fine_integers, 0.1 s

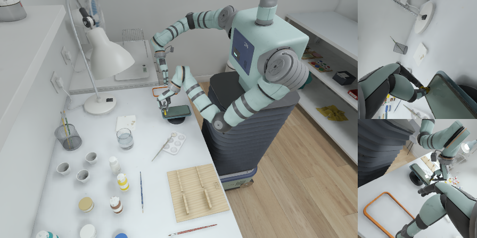R 408 -227 98, 0 3 -100, -1 100 3, 81, tips 13 -14 102, 18 91 104, 3 93 104. L 449 14 77, -1 34 -94, -100 -5 -1, 0, tips 13 -31 104, 14 -43 105, 5 -38 54. Base. Camera 546 694 756, -17 -66 -73, -98 21 4
40787,-22703,9762,215,-31382,-462,8060,1320,-1395,10185,1755,9090,10351,336,9266,10365,44887,1443,7657,-20869,19760,3544,0,1344,-3065,10410,1422,-4340,10550,543,-3758,5395,0,0,0

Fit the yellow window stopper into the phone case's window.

40786,-22703,9760,213,-31382,-441,8060,1320,-1402,10182,1732,9197,10255,338,9312,10353,44888,1298,7496,-21010,19883,3277,0,1476,-3650,10227,1519,-3687,10322,545,-3760,5385,3,-1,0
